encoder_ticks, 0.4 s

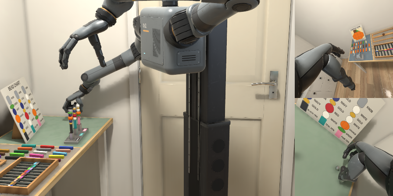R joints -25 58 9 70 88 -27 -26, 315 -720 48, 6 0 -100, 94 -35 6, 14, tips 17 25 107, 26 67 109, 6 44 75, -13 40 67. L joints 78 118 -65 128 -87 56 -143, 464 274 471, 6 -1 -100, -100 0 -6, 96, tips 17 13 122, 29 -106 123, 6 -107 125, -18 -107 121. Torso joints 804. Base. Camera 722 1416 639, -36 -90 -23, -93 38 -2
1758,2711,2150,2841,3054,1745,1751,14,17,25,107,26,67,109,6,44,75,-13,40,67,2938,3387,1307,3501,1055,2685,418,96,17,13,122,29,-106,123,6,-107,125,-18,-107,121,804,0,0,2048

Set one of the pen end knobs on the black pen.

1777,2700,2144,2810,3053,1753,1741,14,17,24,107,26,67,108,6,44,75,-13,41,66,2938,3386,1307,3501,1055,2685,418,96,17,13,122,29,-106,123,6,-107,125,-18,-107,121,804,0,0,2048
